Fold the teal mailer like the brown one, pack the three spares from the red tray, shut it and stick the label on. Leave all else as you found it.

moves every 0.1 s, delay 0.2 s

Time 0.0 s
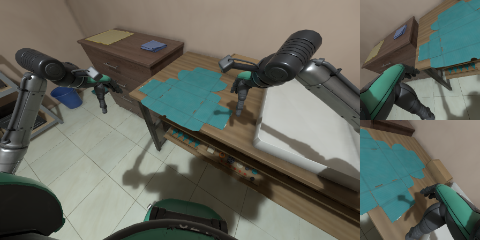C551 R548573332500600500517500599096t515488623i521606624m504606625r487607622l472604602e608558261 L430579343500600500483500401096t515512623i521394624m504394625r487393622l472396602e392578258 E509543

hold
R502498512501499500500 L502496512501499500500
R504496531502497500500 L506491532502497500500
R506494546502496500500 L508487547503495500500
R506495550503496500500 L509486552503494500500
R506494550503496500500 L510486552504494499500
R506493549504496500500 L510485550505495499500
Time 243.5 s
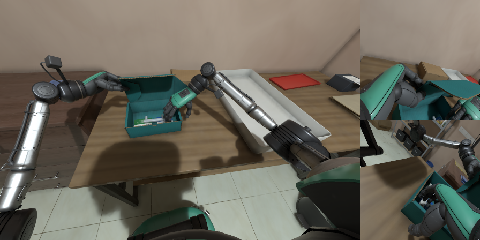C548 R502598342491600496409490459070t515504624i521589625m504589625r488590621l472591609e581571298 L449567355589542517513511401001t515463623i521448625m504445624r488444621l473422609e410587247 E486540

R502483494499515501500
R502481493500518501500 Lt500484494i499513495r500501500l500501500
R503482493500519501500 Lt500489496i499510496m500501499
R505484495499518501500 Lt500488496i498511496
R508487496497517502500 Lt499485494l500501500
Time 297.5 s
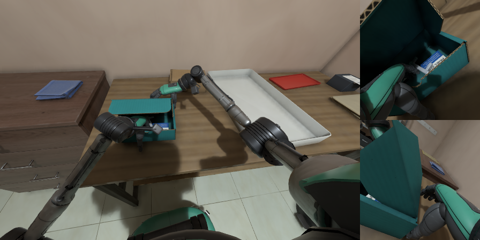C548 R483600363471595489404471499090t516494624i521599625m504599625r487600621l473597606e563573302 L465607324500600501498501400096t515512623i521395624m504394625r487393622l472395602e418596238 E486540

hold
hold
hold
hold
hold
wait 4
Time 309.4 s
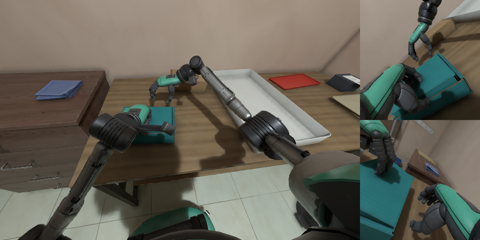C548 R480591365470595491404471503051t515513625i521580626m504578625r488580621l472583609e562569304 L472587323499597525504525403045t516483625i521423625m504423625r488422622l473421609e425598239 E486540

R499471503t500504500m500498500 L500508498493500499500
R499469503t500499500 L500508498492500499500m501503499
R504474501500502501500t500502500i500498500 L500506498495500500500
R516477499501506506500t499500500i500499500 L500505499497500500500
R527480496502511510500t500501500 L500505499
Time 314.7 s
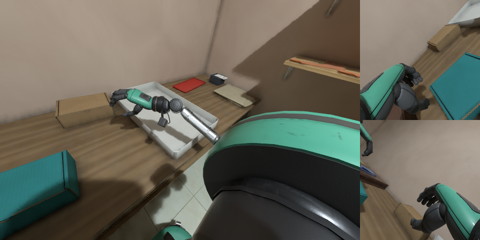C540 R449574349422562507438422505044t515517625i521576625m504576625r488577621l472579609e569590307 L379566265492598518541519411045t515483625i521423625m504423625r487422622l473421609e413587185 E452534

B499442495
B499439495
B499437495
B499436494
B499434494
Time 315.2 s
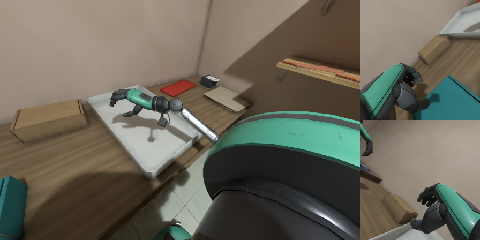C540 R449574349422562507438422505044t515517625i521576625m504576625r488577621l472579609e569590306 L379566265492598518541519411045t515483625i521423625m504423625r487422622l473421609e413587185 E452534

B499433494
B499432495
B499433494
B499433494
B499435494
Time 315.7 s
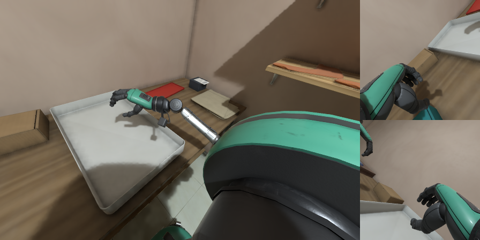C540 R449574349422562507438422505044t515517625i521576625m504576625r488577621l472579609e568590306 L379566265492598518541519411045t515483625i521423625m504423625r487422622l473421609e413587185 E452534

B499436495
B499438495
B499441495
B499444495
B499447495
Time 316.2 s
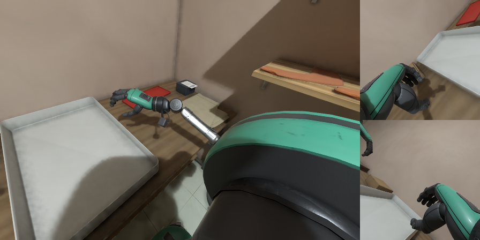C540 R449574349422562507438422505044t515517625i521576625m504576625r488577621l472579609e566590304 L379566265492598518541519411045t515483625i521423625m504423625r487422622l473421609e411587182 E452534

B499451495
B500455496
B500459497
B500464497
B499469497
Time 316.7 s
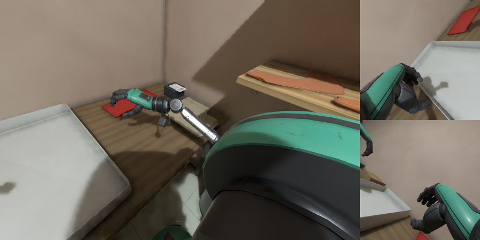C540 R449574349422562507438422505044t515517625i521576625m504576625r488577621l472579609e567590305 L379566265492598518541519411045t515483625i521423625m504423625r487422622l473421609e411587183 E452534

B499475498
B500480498
B500486499
B500491499
hold
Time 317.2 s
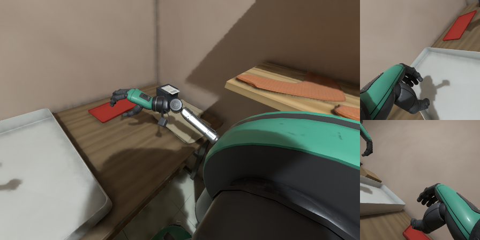C540 R448574349422562507438422505044t515517625i521576625m504576625r488577621l472579609e567590306 L379566265492598518541519411045t515483625i521423625m504423625r487422622l473421609e412587184 E452534

hold
hold
hold
hold
R503500504
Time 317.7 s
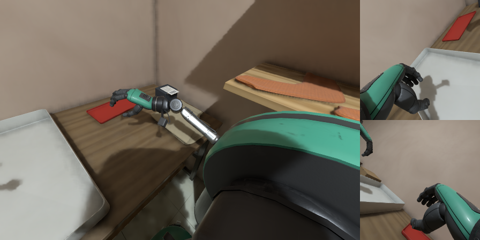C540 R449574349422562507438422505044t515517625i521576625m504576625r488577621l472579609e569590307 L379566265492598518541519411045t515483625i521423625m504423625r487422622l473421609e413587185 E452534

R513503519500503502500
R525506536500507504500
R531508545501509505500
R531508546501508504500
R530508544501508504500
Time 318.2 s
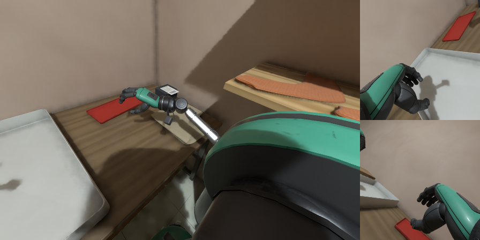C540 R457576362420559513442419509044t515517625i521576625m504576625r488577621l472579609e568593302 L379566265492598518541519411045t515483625i521423625m504423625r487422622l473421609e413587185 E452534

R530508542501509504500
R529508541501509503500e495503499
R528508540501509502500e495501503
R527509539501508502500e494500504
R526510537501508502500
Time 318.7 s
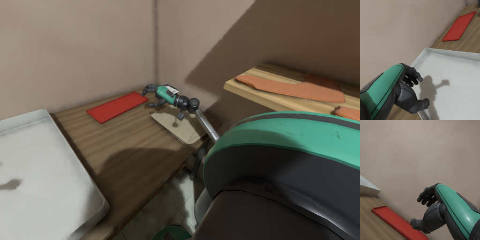C540 R471579382419554525449416515044t515517625i521576625m504576625r488577621l472579609e565595300 L379566265492598518541519411045t515483625i521423625m504423625r487422622l473421609e413587185 E452534

R526509535500509501500
R525509534500509501500
R525509533500509500500
R525510532500509500500
R526512530500510499500
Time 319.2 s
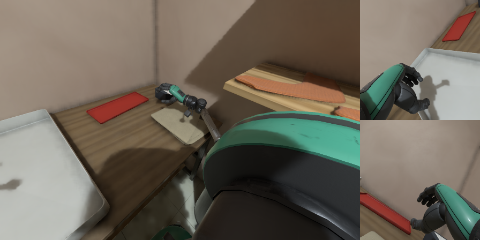C540 R486585403423551538454414523044t515517625i521576625m504576625r488577621l472579609e560595304 L379566265492598518541519411045t515483625i521423625m504423625r487422622l473421609e413587185 E452534

R525512529501510500500e497497507
R524511528501509500500
R522510527500509500500
R518510525500508500500
R514509524500508499500
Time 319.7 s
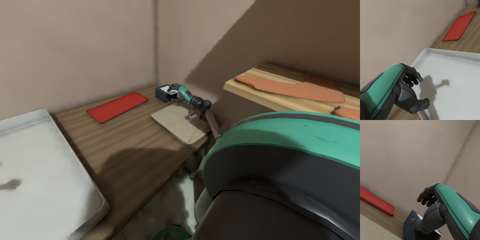C540 R498591417429551549458414529044t515517625i521576625m504576625r488577621l472579609e559594307 L379566265492598518541519411045t515483625i521423625m504423625r487422622l473421609e413587185 E452534

R511507523500507499500
R508505522500506500500
R505504521500504500500
R503503518500504500500
R501502511
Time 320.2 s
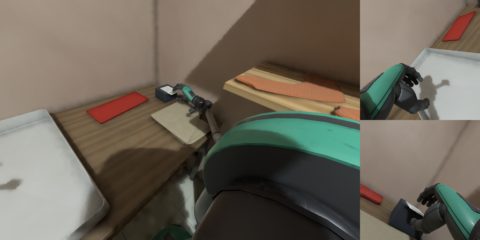C540 R504595430436551557462414534044t515517625i521576625m504576625r488577621l472579609e553590315 L379566265492598518541519411045t515483625i521423625m504423625r487422622l473421609e413587185 E452534

hold
hold
hold
R498500502t500505500i500495500m500495500r500495500l500495500
R496501504
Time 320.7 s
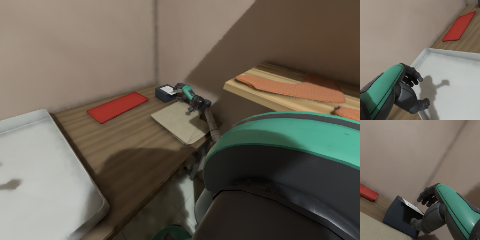C540 R505596433437551558462414535044t515517625i521576625m504576625r488577621l472579609e551589316 L379566265492598518541519411045t515483625i521423625m504423625r487422622l473421609e413587185 E452534

R496501505t500505500i500495500m500495500r500495500l500495500
R496501504t500505500i500495500m500495500r500495500l500495500
R495500504t500505500i500495500m500495500r500495500l500495500
R495500504t500505500i500495500m500495500r500495500l500495500
R495501504t500505500i500495500m500495500r500495500l500495500
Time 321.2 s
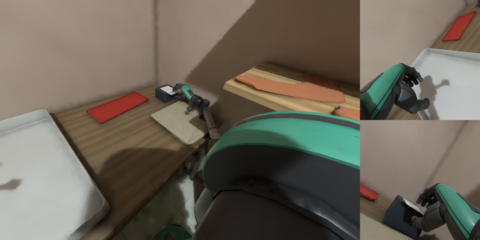C540 R502596435437551558462414535029t515524625i521568625m504568625r488569621l472571609e549587319 L379566265492598518541519411045t515483625i521423625m504423625r487422622l473421609e413587185 E452534

R496501504t500505500i500495500m500495500r500495500l500495500
R497500503t500505500i500495500m500495500r500495500l500495500
Rt500505500i500494500m500495500r500495500l500495500
Rt499505500i500494500m500495500r500495500l500495500
Rt499505500i500494500m500495500r500495500l500495500
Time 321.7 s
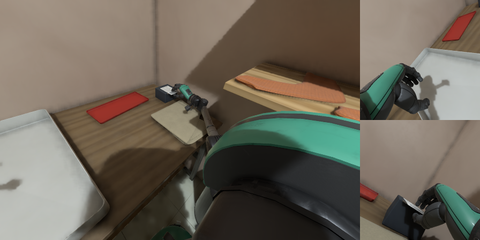C540 R500597437437551558462414535014t516532625i521561626m504561625r488562621l472564609e547586321 L379566265492598518541519411045t515483625i521423625m504423625r487422622l473421609e413587185 E452534

Rt500506500i500494500m500495500r500495500l500495500
Rt500506500i500494500m500495500r500495500l500495500
R500500500t500506500m500495500r500495500l500495500
Rt500504498i500496498m500499499r500494500l501493500
R500501500t501512495i499492496m500498498r500494500
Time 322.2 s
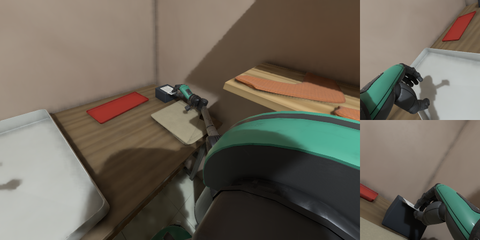C540 R501597437437551558462414535002t515537625i521554626m504555626r488555622l472557609e547586321 L379566265492598518541519411045t515483625i521423625m504423625r487422622l473421609e413587185 E452534

Rt502519492i499488495m500496497
Rt502521491i499487494m500494497r501496498
Rt502519492i499487495r501495498
R501499500
R501496499
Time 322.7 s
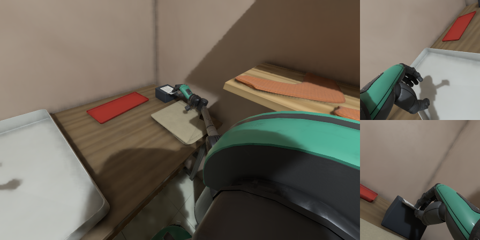C540 R501596437437551559463414534000t515541624i521553626m503554625r487552622l473550609e547586321 L379566265492598518541519411045t515483625i521423625m504423625r487422622l473421609e413587185 E452534

R501492499m501495498r501495498
R501489498
R501484496
R499481495
R497479495500498500500
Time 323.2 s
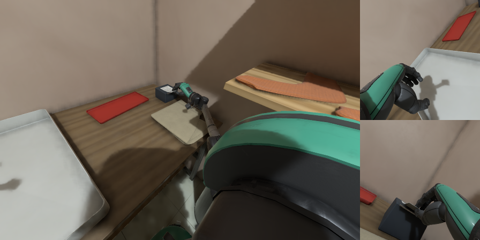C540 R501592436437551558462414535000t515543623i521553626m504553625r488549621l473550609e549586320 L379566265492598518541519411045t515483625i521423625m504423625r487422622l473421609e413587185 E452534

R495478494t502515494i499487494e513497500
R494478493500497500500e513498499
R492481489500496500500e510500498
R485484479500493500500e509504494
R477485468500490500500e511506489
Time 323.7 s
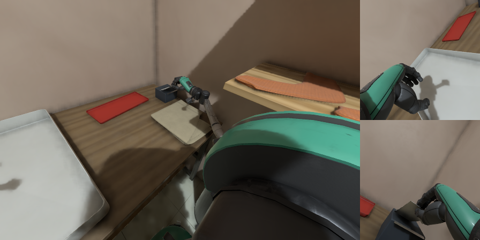C540 R499582434435551556461414534000t515543623i520553625m504553625r488547620l473550609e553586319 L379566265492598518541519411045t515483625i521423625m504423625r487422622l473421609e413587185 E452534

R472489460500488500500e510507488
R471492458500487500500e507507488
R470494458500487501500e505507489
R470495459500487501500
R471495459500487500500
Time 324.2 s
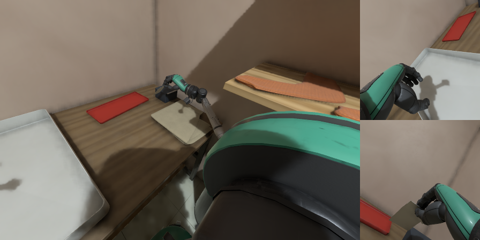C540 R484576413425551542455414525000t515543623i520553625m504553625r488547620l473550609e559590313 L379566265492598518541519411045t515483625i521423625m504423625r487422622l473421609e413587185 E452534

R472494459500487500500
R471493458500487500500
R471493457499486500500
R471493457499487499500e503499499
R471493456499487498500
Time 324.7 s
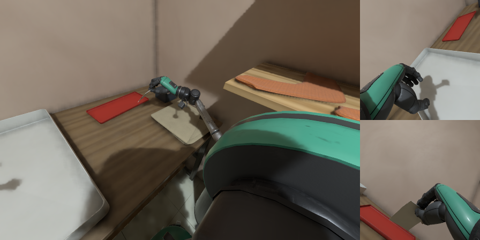C540 R468573391418552524450414514000t515543623i520553625m504553625r488547620l473550609e559592309 L379566265492598518541519411045t515483625i521423625m504423625r487422622l473421609e413587185 E452534

R470493455500487497500
R470494455500487497500
R470494455500487497500t502514495m500494497
R470494454500487496500
R470493453500487496500e496493512
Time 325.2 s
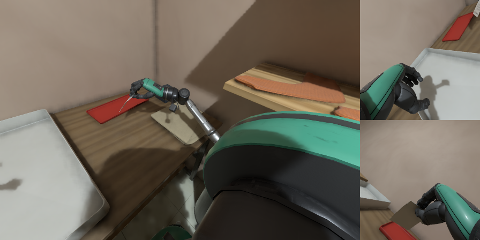C540 R453570367417556504444417503000t515543623i520553625m504553625r488547620l473550609e560591310 L379566265492598518541519411045t515483625i521423625m504423625r487422622l473421609e413587185 E452534

R472494456500488496500e494492513
R482496472500492497500e494495508
hold
R500499499
hold
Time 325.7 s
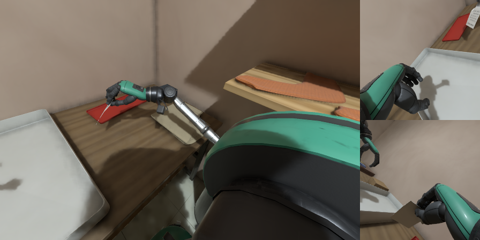C540 R442568350421561491439421493000t515543623i520553625m504553625r488547620l473550609e558589315 L379566265492598518541519411045t515483625i521423625m504423625r487422622l473421609e413587185 E452534

E502500
E517502
E545505
E580510
E611514
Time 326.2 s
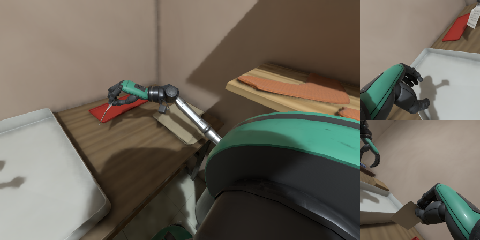C540 R445567352421561494439421495000t515543623i520553625m504553625r488547620l473550609e560589313 L380566268492598518539519410045t515483625i521423625m504423625r487422622l473421609e412587187 E454535

E632517
E639518
E630517
E606514
E570509
